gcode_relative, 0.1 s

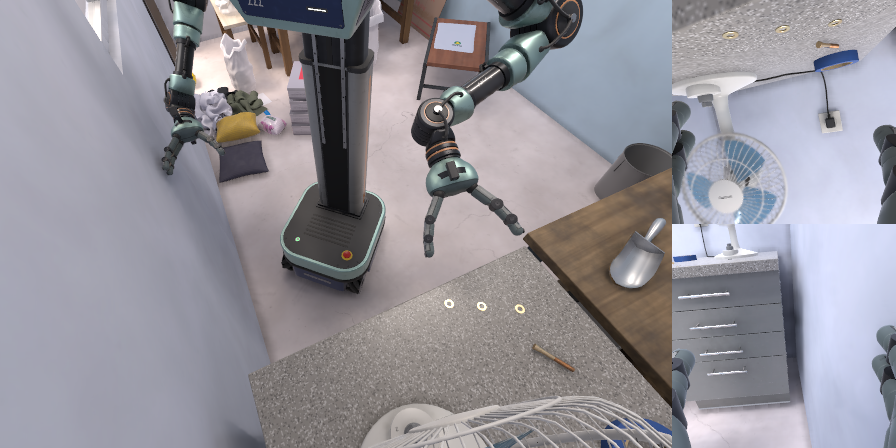R 301 -263 852, 72 68 -11, 69 -73 -2, 126, tips 0 -75 146, 12 74 147, -12 74 147. L 391 448 976, 80 52 -31, -46 85 25, 126, tips 0 75 145, 12 -74 147, -12 -74 147. Camera 728 348 1455, -50 -23 -84, -36 93 -4

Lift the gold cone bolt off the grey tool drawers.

T1 G91 G1 X0.5 Y0.3 Z-4.2
T2 G91 G1 X-0.2 Y-0.2 Z-4.3
